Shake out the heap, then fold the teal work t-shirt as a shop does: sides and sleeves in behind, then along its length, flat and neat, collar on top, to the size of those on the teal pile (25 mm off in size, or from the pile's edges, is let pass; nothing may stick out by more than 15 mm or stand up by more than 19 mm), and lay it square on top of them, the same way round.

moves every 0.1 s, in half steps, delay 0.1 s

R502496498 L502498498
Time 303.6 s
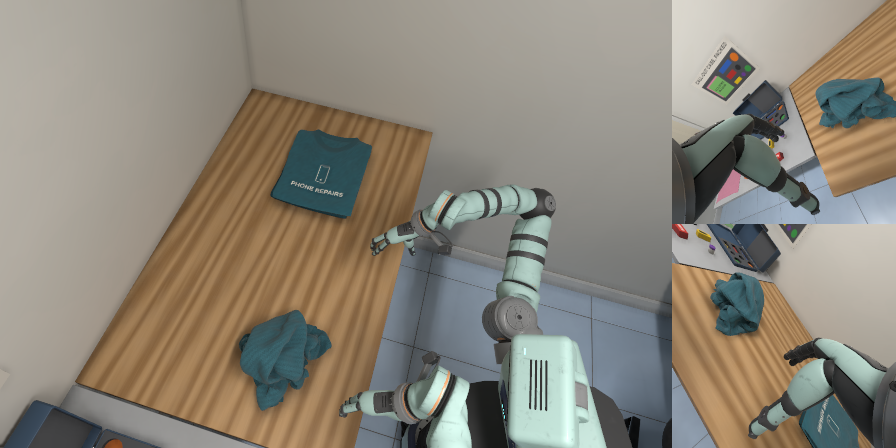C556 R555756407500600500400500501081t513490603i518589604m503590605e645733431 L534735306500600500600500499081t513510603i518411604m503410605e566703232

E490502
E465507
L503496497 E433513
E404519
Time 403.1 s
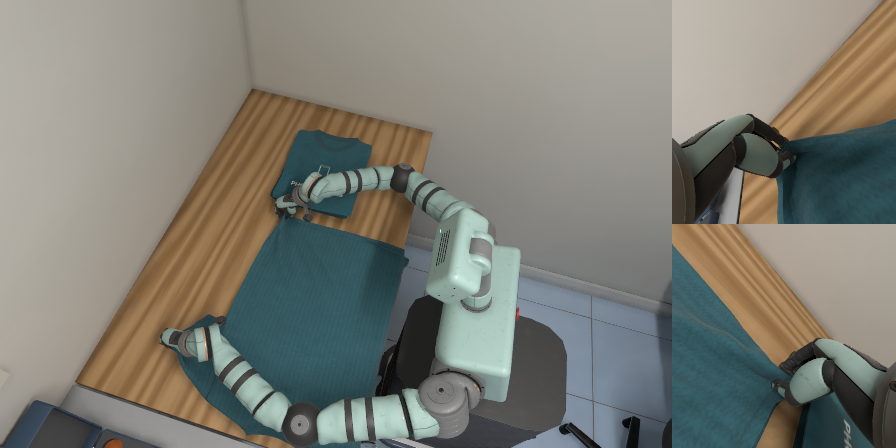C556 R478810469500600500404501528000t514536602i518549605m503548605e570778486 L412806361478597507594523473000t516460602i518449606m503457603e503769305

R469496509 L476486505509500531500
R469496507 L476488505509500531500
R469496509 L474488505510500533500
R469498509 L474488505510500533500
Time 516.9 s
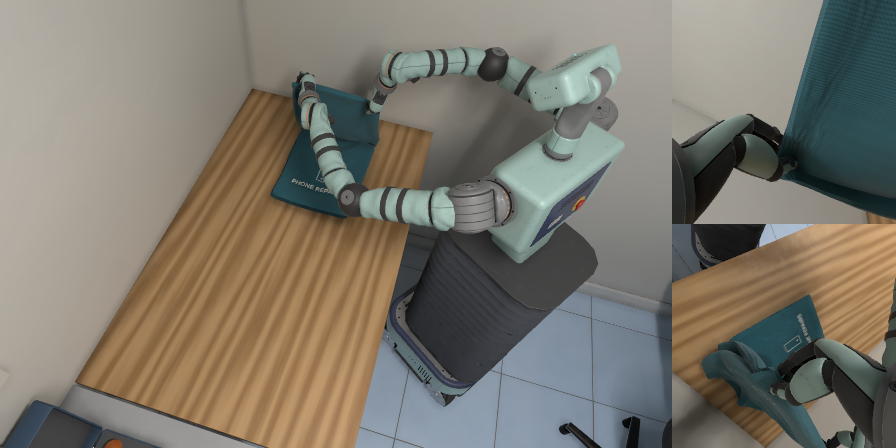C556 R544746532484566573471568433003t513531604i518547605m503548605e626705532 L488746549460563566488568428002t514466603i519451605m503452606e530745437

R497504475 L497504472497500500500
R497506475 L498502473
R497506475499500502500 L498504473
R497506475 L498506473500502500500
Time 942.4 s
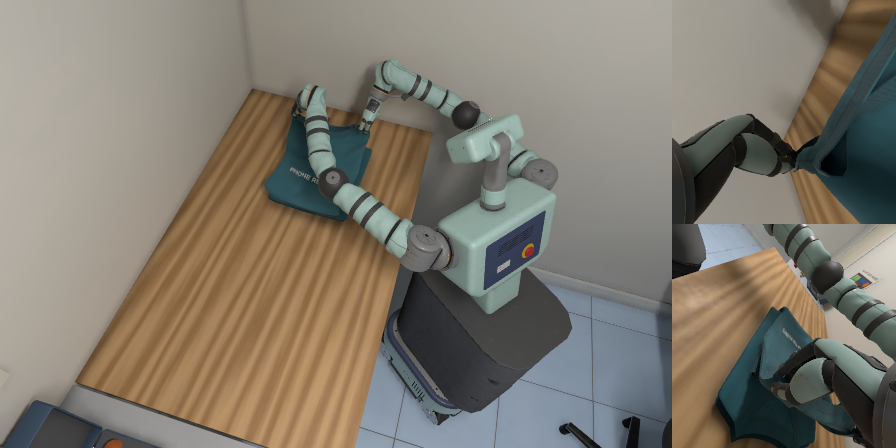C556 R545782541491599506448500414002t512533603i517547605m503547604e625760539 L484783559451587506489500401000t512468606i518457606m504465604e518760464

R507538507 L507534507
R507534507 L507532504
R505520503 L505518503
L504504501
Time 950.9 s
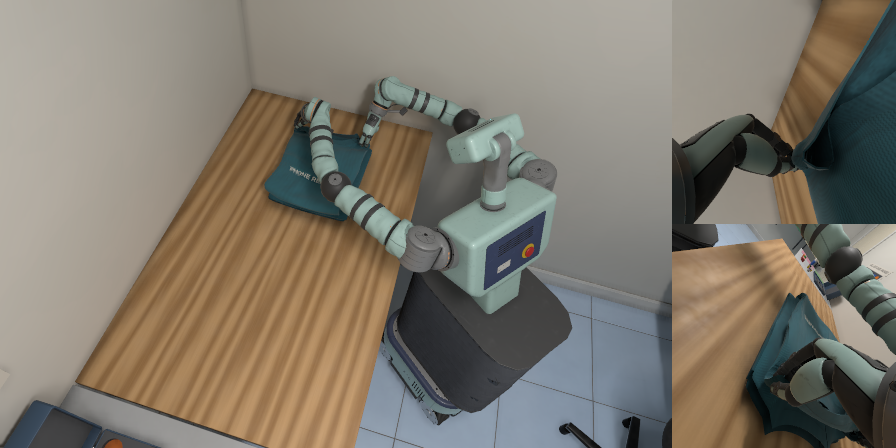C556 R547801544491599506448500414002t512533603i517547605m503547604e629771543 L485800562450587502495500400000t512467605i519456606m503464604e520767467

R506496502t501501499i500499499m501502500 L503496502t501498499i498500499m500493501
R506498502t501495501i500504500m501505501 L504496501t501504499i499495499m500490501
R506498502t500494501i501505501 L506496502t501502499i500498499m500497500
R506496502t500491501i501508501m500506501 L503496502t501508499i500492498m500493500
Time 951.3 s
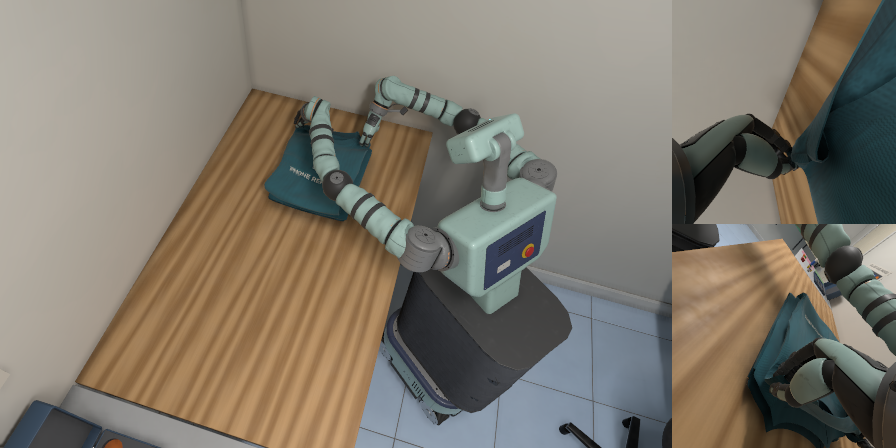C556 R547801544491599506448500414005t512531603i517548605m504549604e629771543 L485800563450587502495500400001t512468604i518453606m503454605e521767468

Rt500495500i500504500m500503500 L503496502t500503500i500497500m500497500
R504496501t500495500i500504500m500504500 Lt500507501i500493501m500493500
R506496502t500498500m500502500 L504498501t500504501i500497501
R506496502t500496500i500504500m500504500 Lt500507500i500494500m500493500
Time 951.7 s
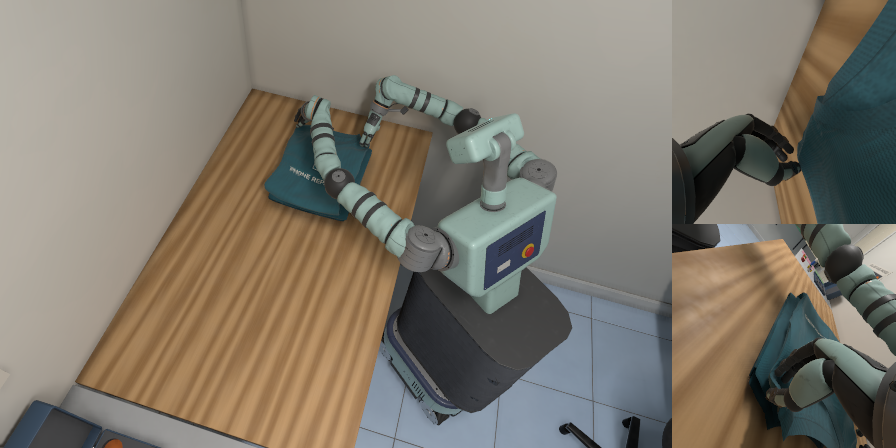C556 R548801545491599506448500414018t512524604i518555605m504555605e630771543 L485800565450587502495500400013t513473604i518447605m503448605e522767469

R506498502 L504496501t500502500i500499500m500498500
R504498501t500495500i500504500m500505500 L504496501t500506500i500494500m500495500
R504496501i500503500 L503496499
Li500496500
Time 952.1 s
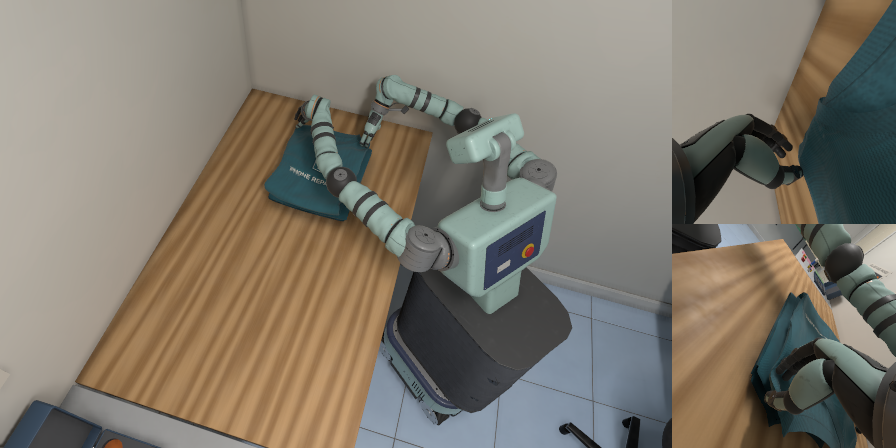C556 R548801546491599506448500414028t512519604i518559605m504560605e630771543 L485800566450587502495500400026t513480605i518442605m503442605e524767471

hold
L505496496
hold
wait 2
L504496493
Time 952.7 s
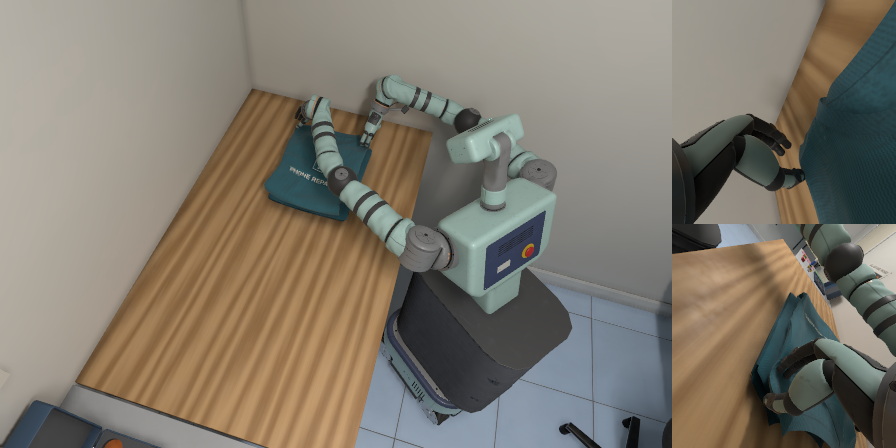C556 R548801546491599506448500414031t512517604i518561605m504561605e630771543 L485800566450587502495500400031t513482605i518439605m503439605e524767471

hold
L504496493
hold
hold
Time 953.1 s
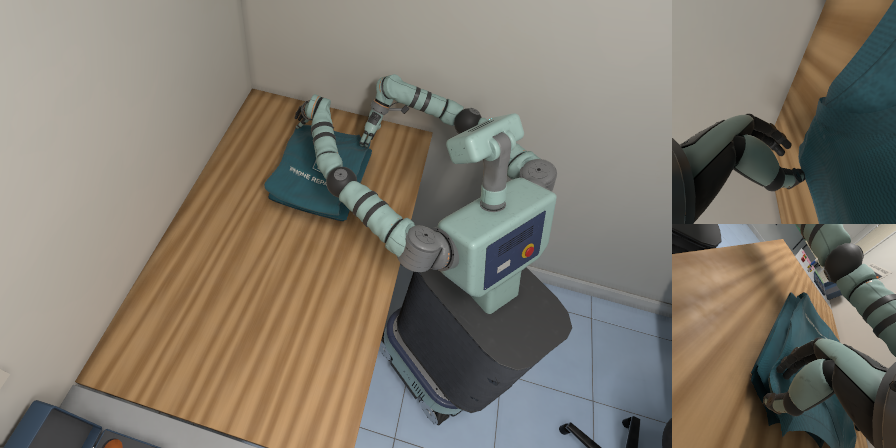C556 R548801546491599506448500414031t512517604i518561605m504561605e630771543 L485800566450587502495500400031t513482605i518439605m503439605e523767471

R504482498 L502482497
R506468499 L502466497
R506462499 L504460498
R505464496 L504458493
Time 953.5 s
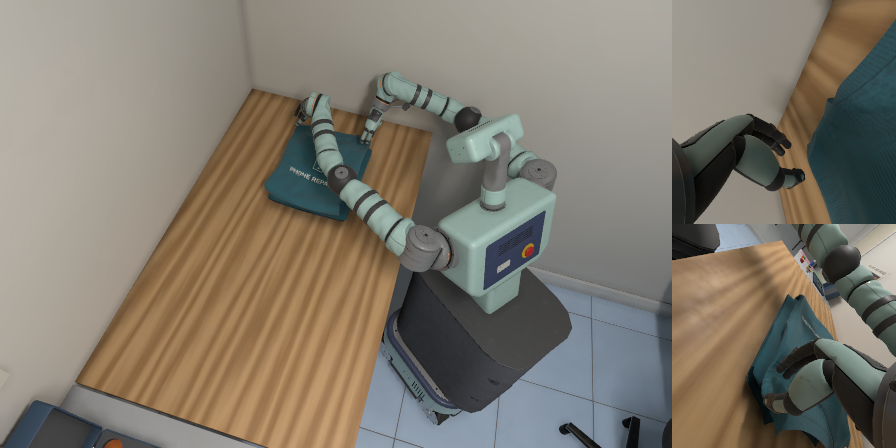C556 R548795546491599506448500414031t512517604i518561605m504561605e630768543 L485794566450587502495500400031t513482605i518439605m503439605e525764472

R504470493499502497500 L507448471501498496500
R503472492501504496500 L510438449501498491500
R502474489501506496500 L511434440501500488500
R504474491501506496500 L512432438499500487500
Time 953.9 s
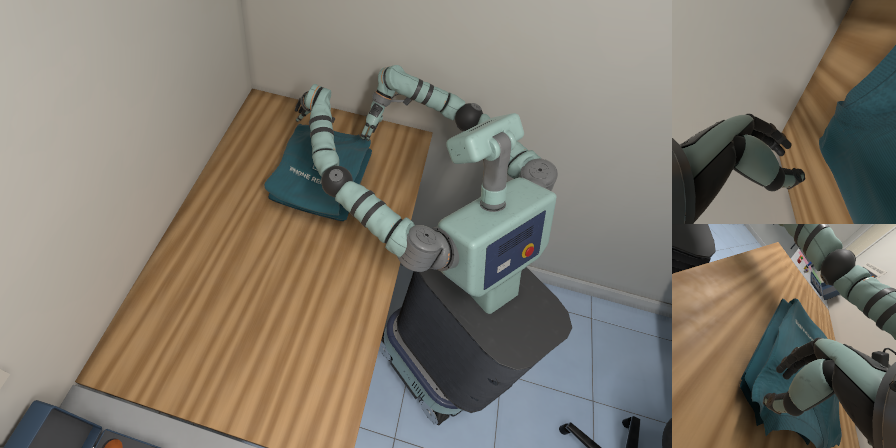C556 R549790545493600506446501416031t512517604i518561605m504561605e629764543 L487782558455589502496500400031t513482605i518439605m503439605e517760463

R504474493502504497500 L514430440499500487500e475468462
R504476493502504497500 L514432440499500487500
R504482493499504497500 L515438431499500487500
R503488495499502497500 L516440419499500487500
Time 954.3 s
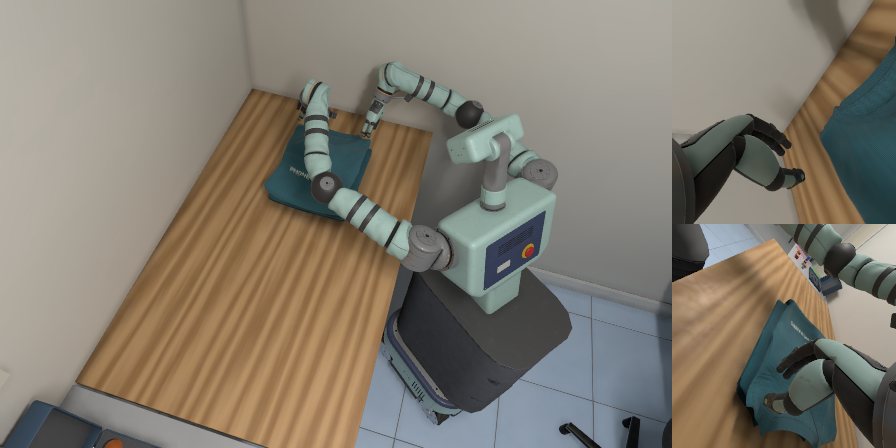C556 R549785544496600507443503418031t512517604i518561605m504561605e629761542 L490769544463593502496501400031t513482605i518439605m503439605e511753452

R503490495501502498500 L516442415497500486500
R503488495501504498500 L516444415497500486500
R505488496501504498500 L516444415499500487500
R505490496 L514446421499500487500
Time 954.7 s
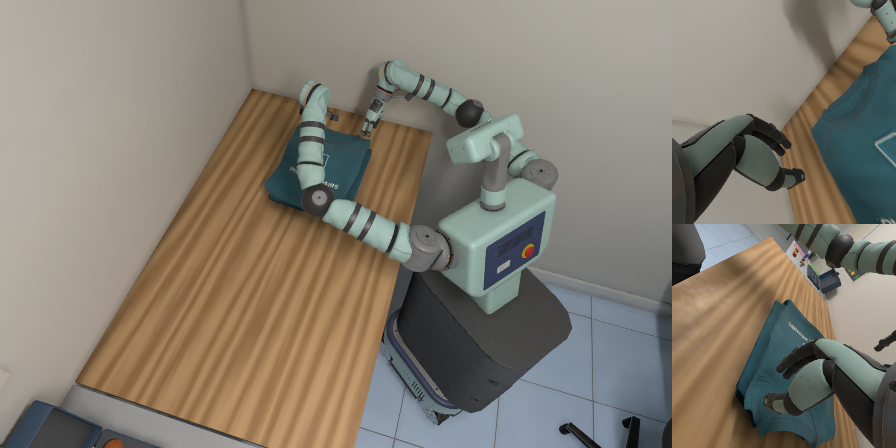C556 R549784543498600507441505419031t512517604i518561605m504561605e628759542 L493757526472596502496501400031t513482605i518439605m503439605e506748437

R504494498500502500500 L511466452
L507486483498500496500
hold
hold
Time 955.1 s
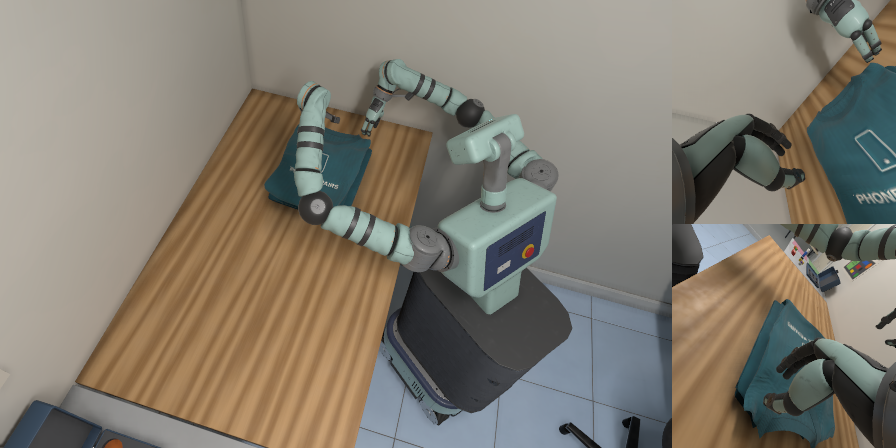C556 R549783543499600507441505420031t512517604i518561605m504561605e628759542 L494753519475597501496500400031t513482605i518439605m503439605e505747433

hold
hold
R505496496 L503496499
L502496501
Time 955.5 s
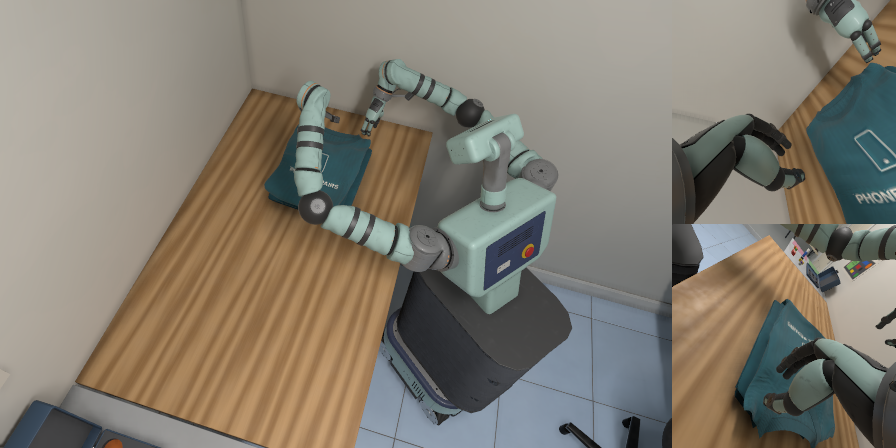C556 R549783543499600507441505420031t512517604i518561605m504561605e628759542 L494753519476597501496500400031t513482605i518439605m503439605e505746433

R504496498
hold
hold
hold
L501494474t500502500i500498500m500497500
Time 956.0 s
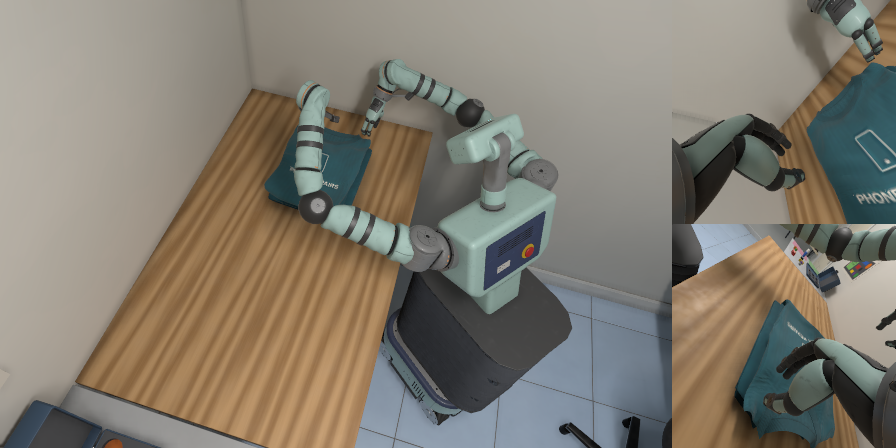C556 R549783543499600507441505420031t512517604i518561605m504561605e628759542 L494753520476597501496500400031t513482605i518439605m503439605e505746433

L498492448
R504496498 L498490438t500504500i500496500m500496500
L497490443
L501494467
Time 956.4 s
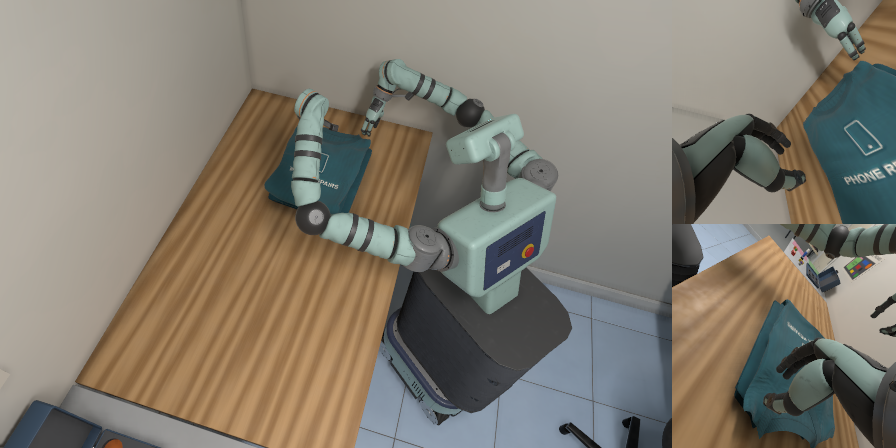C556 R549783543498600507441505420031t512517604i518561605m504561605e628759542 L492752508475597501496500400038t513485605i518435605m503435605e504746422

L504496491
hold
L503496499
L502494494t500502500i500498500m500498500
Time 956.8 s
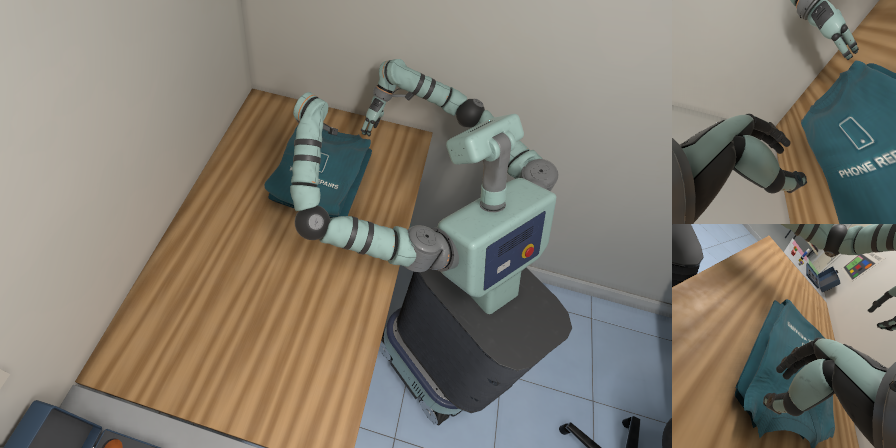C556 R549783543499600507441505420031t512517604i518561605m504561605e628759542 L492752507476597501496500400039t513486605i518435605m503435605e503746421

L500492471t500503500m500497500
L498492448t500502500m500498500
L498490438t500504500i500497500m500497500
L497490443t500503500
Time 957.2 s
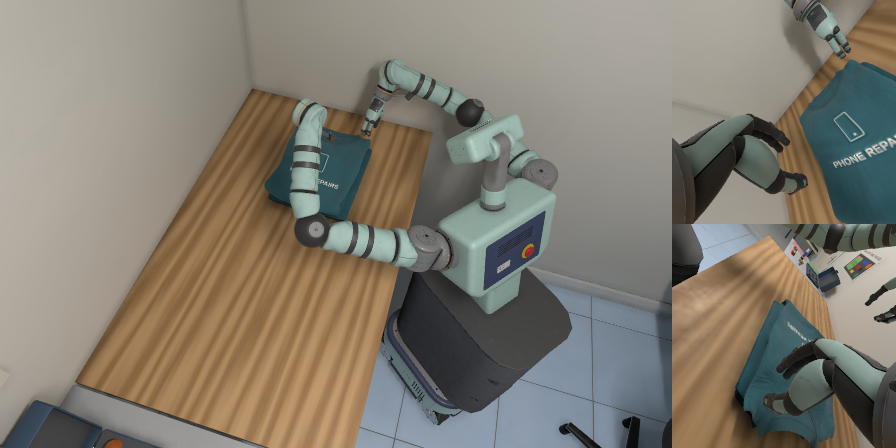C556 R549783543499600507441505420031t512517604i518561605m504561605e628759542 L491751497475597501496500400044t513489605i518432605m503432605e504746412

L501494467
hold
hold
hold
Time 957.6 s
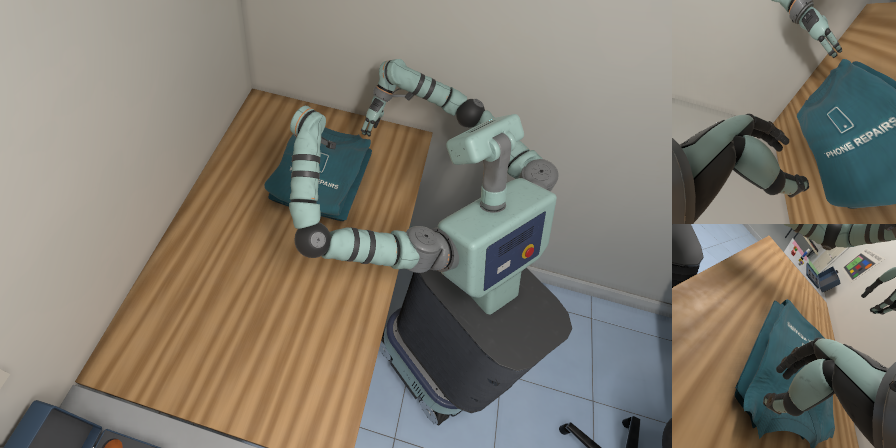C556 R549783543499600507441505420031t512517604i518561605m504561605e628759542 L491751493475597501496500400048t512491605i518431605m503431605e504746408

hold
hold
B497502496
L503496499 B491509486
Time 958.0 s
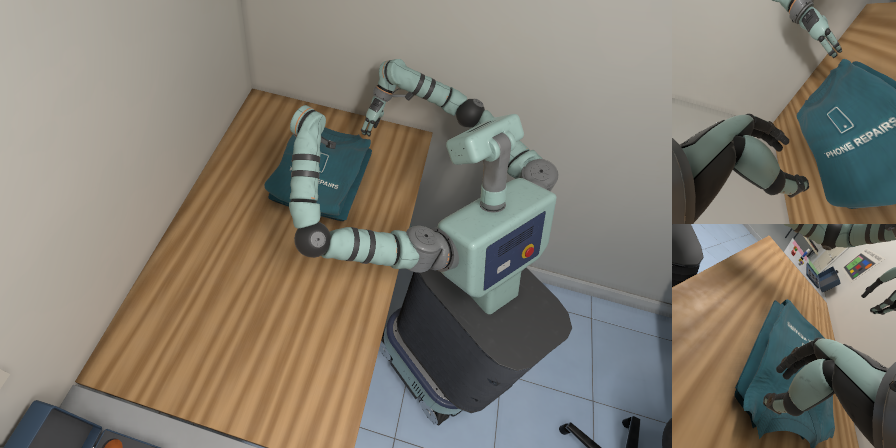C556 R550783543499600507440505420031t512517604i518561605m504561605e629759541 L491751494476597501495500400048t512491605i518431605m503431605e504746408

B486514477
B488513479
hold
hold
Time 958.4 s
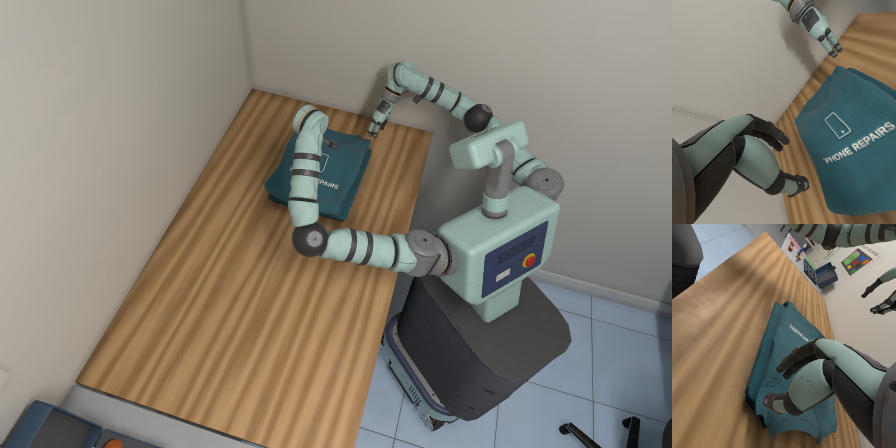C556 R555782540499600508436505423031t512517604i518561605m504561605e634759535 L494750493476597503490500400048t512491605i518431605m503431605e502746409

R505506512498500499500
R505500503
hold
hold
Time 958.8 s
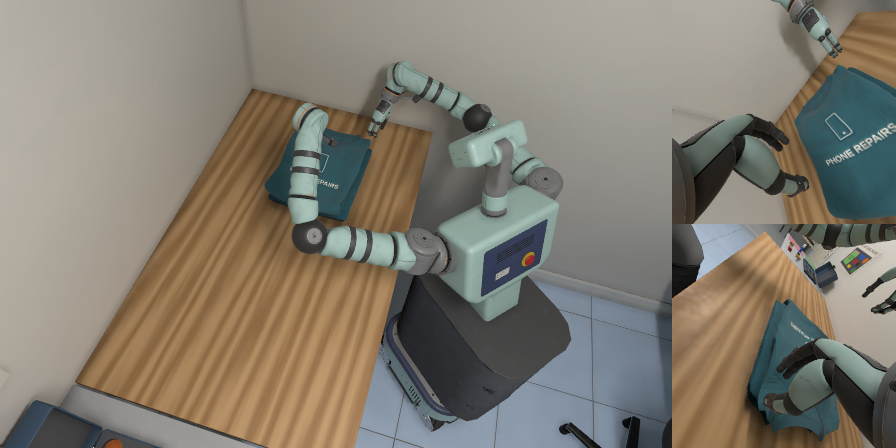C556 R555783542499600507436505423031t512517604i518561605m504561605e634759536 L494751495476597502490500400048t512491605i518431605m503431605e502746409

hold
hold
hold
hold
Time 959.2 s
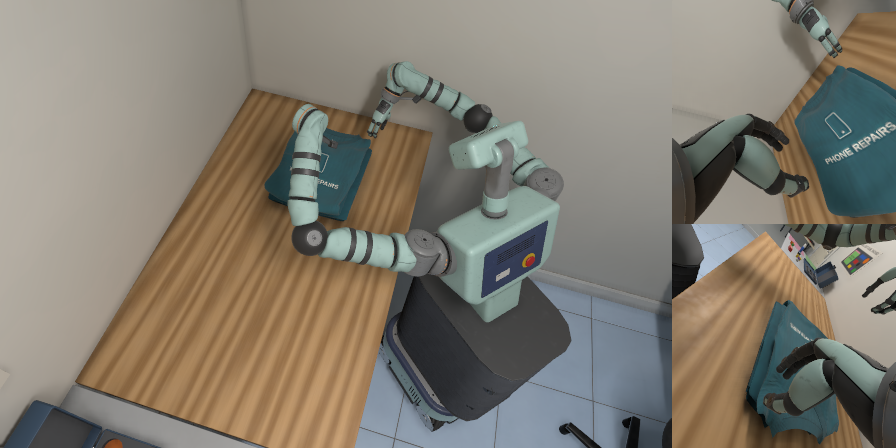C556 R555783542499600507436505423031t512517604i518561605m504561605e634759536 L494751495476597502490500400048t512491605i518431605m503431605e502746409

R497500489501512503500t500498500i500502500m500501500 L497514521501486494500
R492504482499522506500t500497500i500503500m500503500 L491534543503472488500
R489506484499526506500i500503500 L489542554503468488500
R487506483499526506500i500502500 L488542556503468488500i500499500
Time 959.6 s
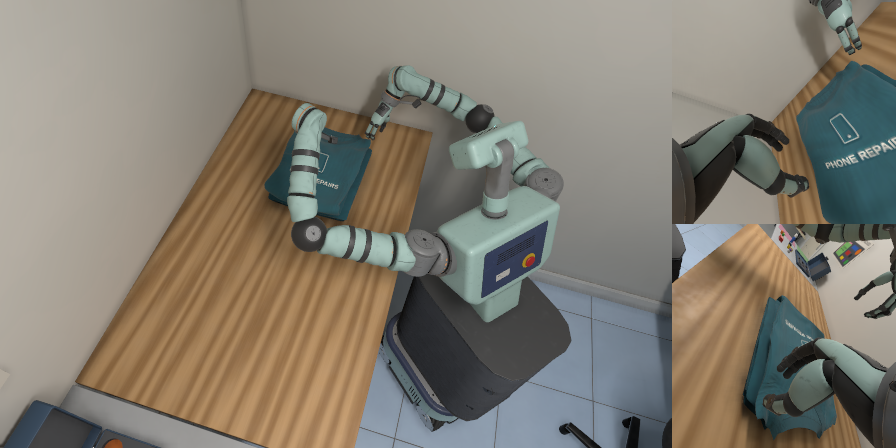C556 R552784539498600507426503433036t512515604i518563605m504564605e637761538 L492757503483599500507501400048t512491605i518431605m503431605e501748415

R488504481498526508500t501497500i500503500m500503500 L489540554504468486500
R491504481498526508500 L490540552504466486500
R491506481497526505500t500496500i500503500m500503500 L490540552504466486500
R488506481497526505500 L487542553503468488500
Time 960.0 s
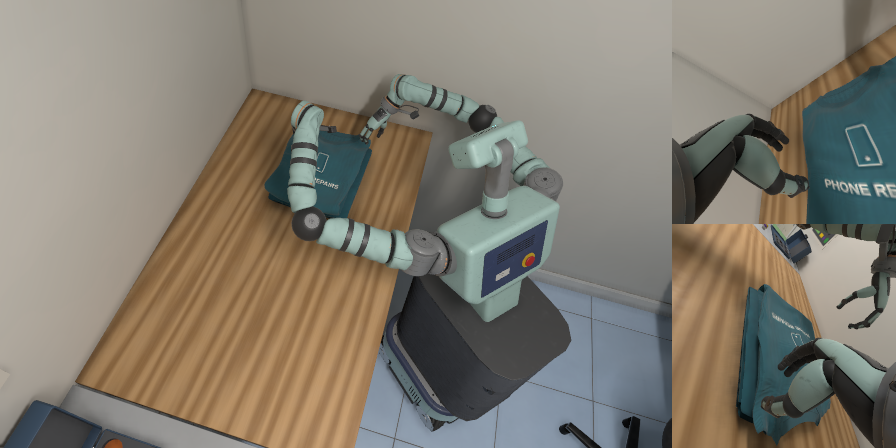C556 R549786535495600506414499449041t513512604i518566605m504567605e640763540 L489767515495600498532500405049t512491605i518430605m503431605e501751425

R488504481499526506500t500497500i500503500m500503500 L487542553503468488500
R488504481499526506500 L489540554505466487500m500499500
R488504481499526506500t500497500i500504500m500503500 L487540553504466489500
R488504481499526506500i500502500 L488542551503468488500
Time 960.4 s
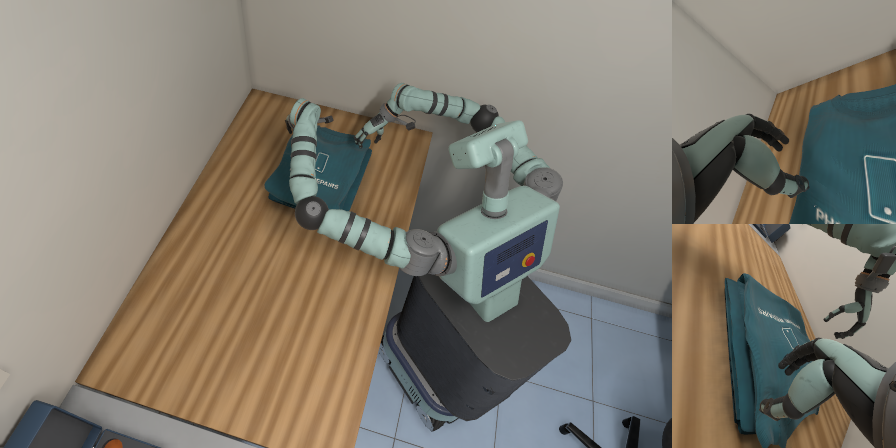C556 R545788531492599507406494467047t513510604i518569605m504569605e641763540 L486777527505600500554497416049t512491605i518430605m503430605e503755436

R490504482499526506500t500496500i500504500m500503500 L490542552504468486500
R490506482499526506500t500498500i500502500 L489542554504466486500
R488506481498526508500t500496500i500504500m500504500 L488542551503466488500
R490504482499524506500 L490538548504470489500
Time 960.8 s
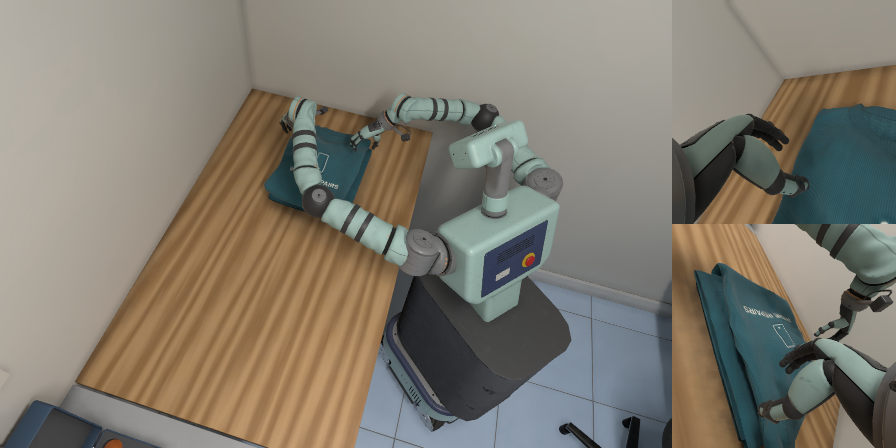C556 R542790527488599507401489487054t512506604i518573605m504573605e641762540 L483787539516599504573491432049t512491605i518430605m503430605e508758449

R495500488500514504500 L495520527503482495500
L502504508
hold
R503496499500500500500
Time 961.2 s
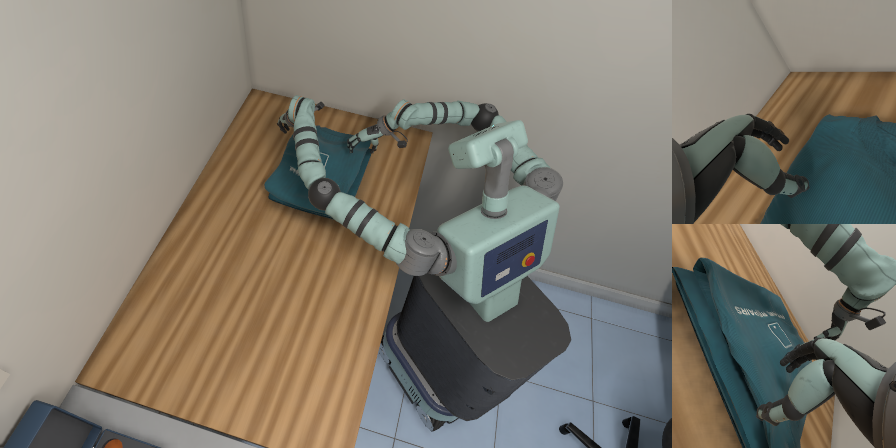C556 R541790526487599508401487494058t512504604i518575605m504575605e641762540 L482791543518598507578490438049t512491605i518430605m503430605e511760454

R503500499 L504498498t500502500i500499500m500499500
R503514499 L501512498
R503528499 L500526500t500502500i500498500m500498500
R503534499e497518501 L502534501
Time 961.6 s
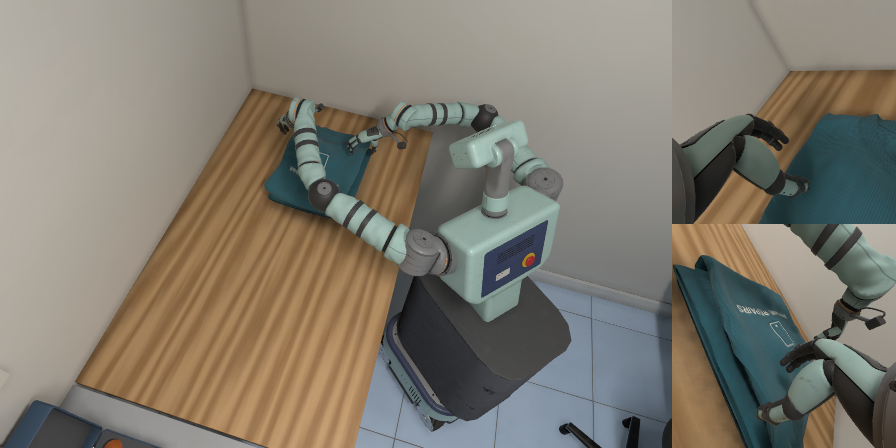C556 R541794526487599508401488494058t512504604i518575605m504575605e641764540 L482794543518598507578490438051t512493605i518429605m503429605e510761454

R503532499 L503532499t500501500
R503522499 L504522498
R504514498 L504512498
R504510498 L504508498
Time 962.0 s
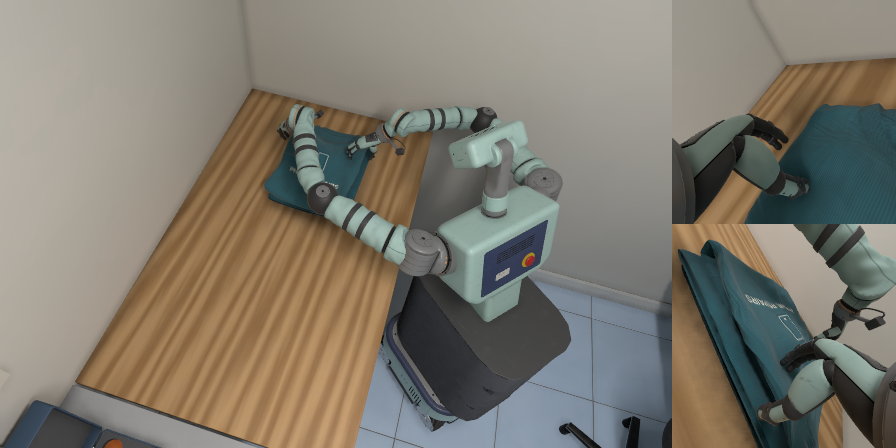C556 R541800526487599508401488494058t512504604i518575605m504575605e641767541 L482800544518598507578490438053t512494605i518428605m503428605e510764453

R504510498 L504508498
L504504498
R503500499 L504500498
hold
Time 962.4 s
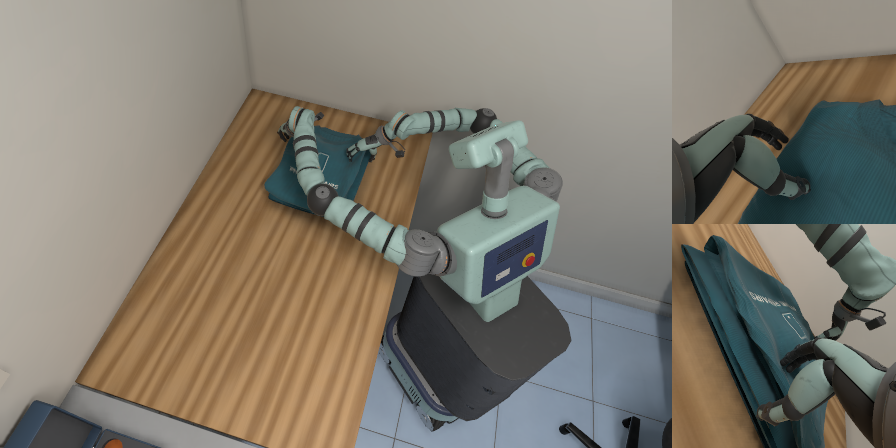C556 R541802526487599508401488494058t512504604i518575605m504575605e641768541 L482802543518598507578490438053t513494605i518428605m503428605e510765453

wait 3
R500498500
Ri500499500
hold
R503498499
hold
Lt500501500
hold
Rt500503500i500498500m500498500 Lt500498500i500502500m501502500
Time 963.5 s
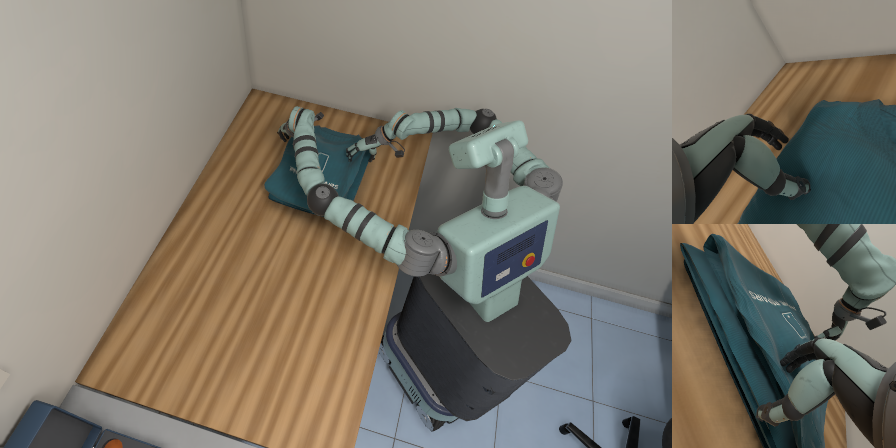C556 R541802526487599508401488494058t512504604i518574605m504575605e641768540 L482802543518598507578490438054t513494605i518428605m503428605e510765453

R500498500t500506500i500496500 Lt500495500i500503500
R498498499t500502500i500498500 L505498496t500499500i500502500
R497498498t500502500i500498500 L506498494t500498500i500502500m500501500
R497498498t501508500i500494500m500497500 L508498495t500490500i500506500m500504500
R498498499t500504500i500495500m500496500 L506498497500500500500t501482498i500511499m500506499
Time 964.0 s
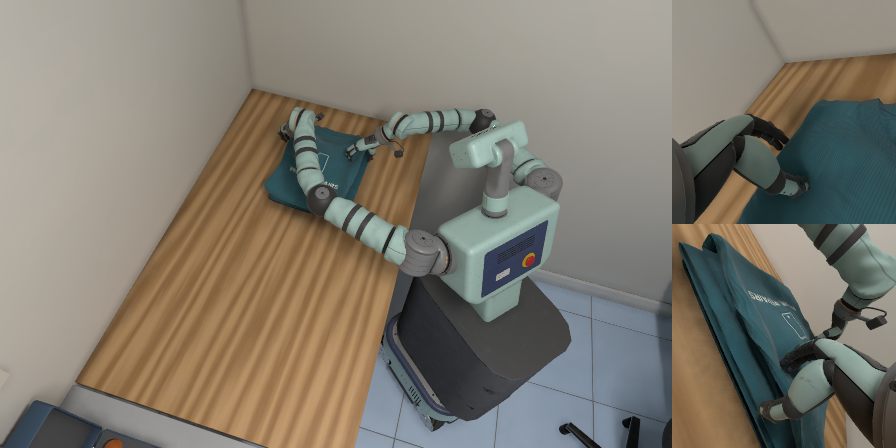C556 R540802526487599508401488494052t512508604i518572605m504572605e640768540 L482802543518598507578490438049t513491605i518431605m504430605e509765452

R497498501t500504500i500497500m500498500 L506498497t501479496i500514498m500508498
R496498500t500509499i500493499m500496499 L506498497t501480495i499513497m500509498
R497498498t500503500i500496500m500496500 L505498496t500487497i499510498m500508499
R498498499t500502500i500495500m500495500 L506496494t500496500i500504500m500505500
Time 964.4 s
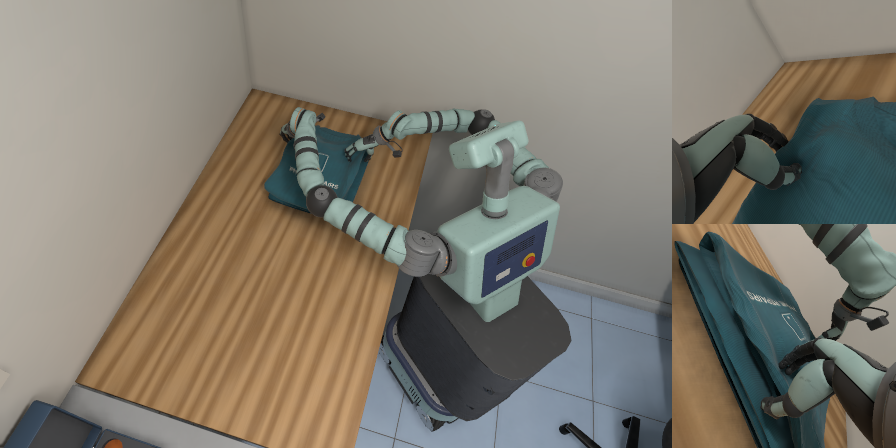C556 R538802526487599508401487494038t513516604i518566605m504567605e639768539 L483802542518598507578490438016t514471601i517446603m504439603e509765451

R498498499t500502501i500496501m500496501 L508496495t499501501i500501501m500503501
R498498499t500502500i500496500m500496500 L506496497t499504502i500498501m500501501
R498498499t500501500i500499500m500499500 L506496497t499507502i500496501m500500501
R498498499t500508498i500494499m500497499 L508496495t499510502i501495501m500499501
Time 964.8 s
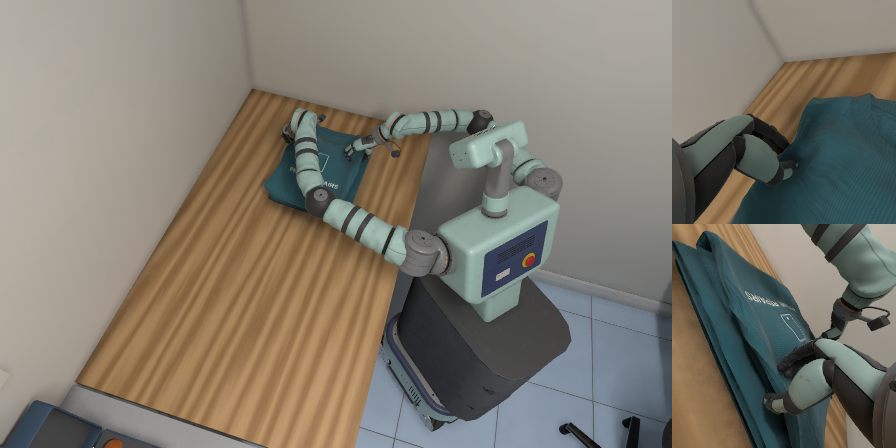C556 R538802526487599508401487494033t513518605i518563605m504563605e638768539 L484802542518598507578490438012t514469602i517447604m504443604e508765451

R498498499t501515496i499490498m500495499 L508496495t499507502i501498501m500501501
R498498499t501519494i499487497m500493498 L508496495t499503501i500498500m500499500
R498498499t501515496m500494499 Lt500495499i500503499m500501499
R498498499t501510497i500491498m500495499 L506498497t501487497i499508498m500504499
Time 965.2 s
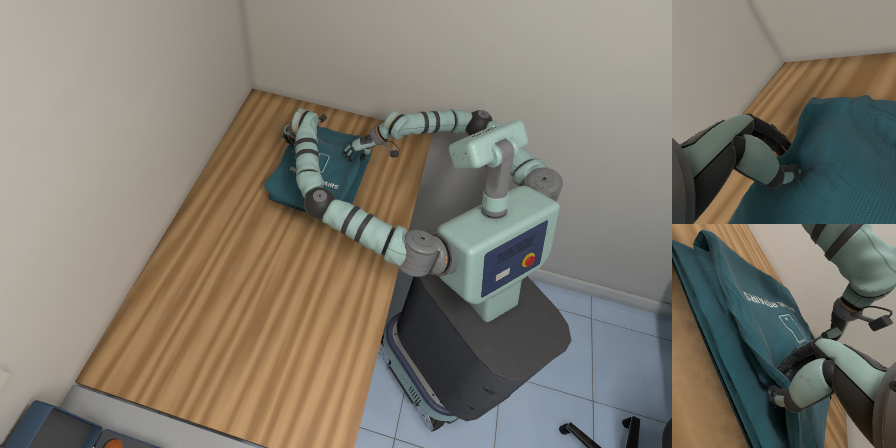C556 R536802526487599508401488494011t514532601i517554604m504557604e637768538 L485802541518598507578490438020t513476604i518443605m504443605e508765449

R498498499i500492498m500496500 L508496495t502482494i500512497m500506498
R498498499t501506498i500491498m500496499 L506496494
R498498499t500507498 L506496494t501489496i500507498m500504499
R498498499i500491498m500496500 L506496497i499507498m500504499e502496504
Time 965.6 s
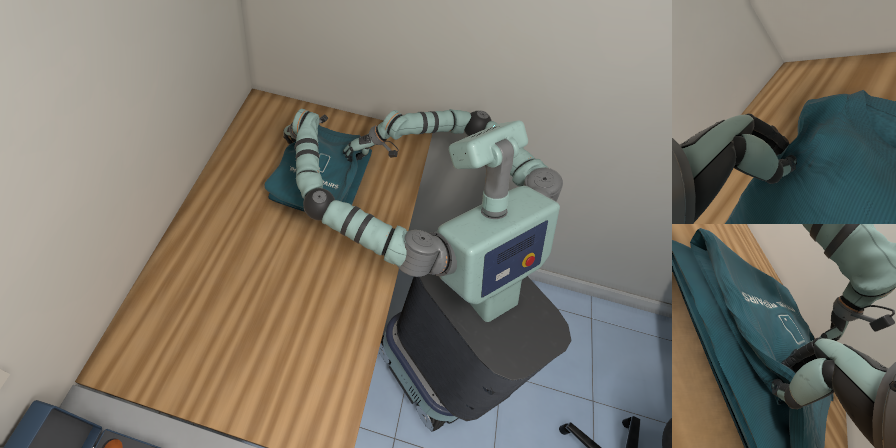C556 R535802526487599508401488494005t514535600i517552604m504554603e636768538 L485802540518598507578490438003t514464601i518450603m504447603e507765449

Rt500509497 L506496497
R500498500i500491497m500496499 Lt501491496i500509497m500504499
Rt501510497i499490497m500495499 Lt501490496i500509497
Lm500504499
